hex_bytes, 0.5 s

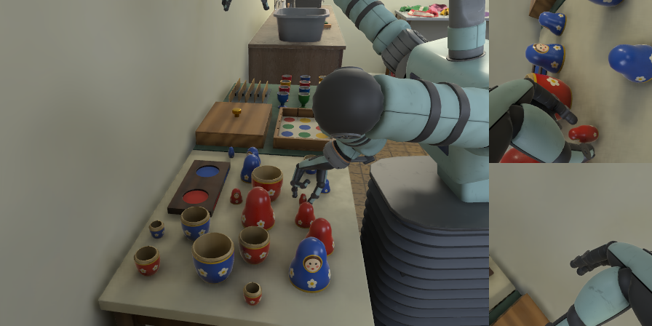R 3 104 980, 0 100 0, -100 0 1, 81, tips 13 -10 103, 18 89 104, 3 90 105. L 129 483 698, -27 92 -30, 76 1 -65, 17, tips 12 -19 105, 13 -60 106, 5 -37 62. Base. Camera 508, -1 49 87, 100 1 0

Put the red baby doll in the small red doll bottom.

8047FE7FE8008008000008008008008008008008008008007E08037C27EFC1081CC91800800800800800800800800800800800800
